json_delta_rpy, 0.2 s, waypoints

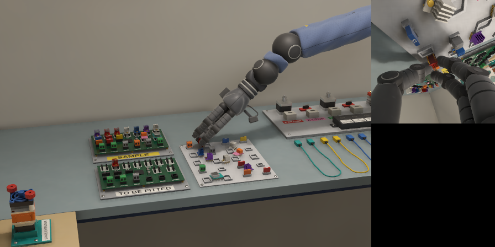R 834 -203 34, 49 56 -67, -41 83 39, 1, tips 0 -13 177, 15 15 179, -15 6 176. Base. Camera 6 1234 774, 48 -78 -39, -85 -52 -1

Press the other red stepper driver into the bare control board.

{"arm": {"position": {"x": -3.4, "y": -4.3, "z": 1.8}, "grip": 0.00, "thumb": {"thumb_x": 0.0, "thumb_y": 5.6, "thumb_z": -2.0}, "index": {"index_x": 0.0, "index_y": -9.5, "index_z": -3.3}, "middle": {"middle_x": 0.0, "middle_y": -0.3, "middle_z": -0.1}}, "base": {"forward": -0.1, "left": 0.0, "turn_left": 0.0}}
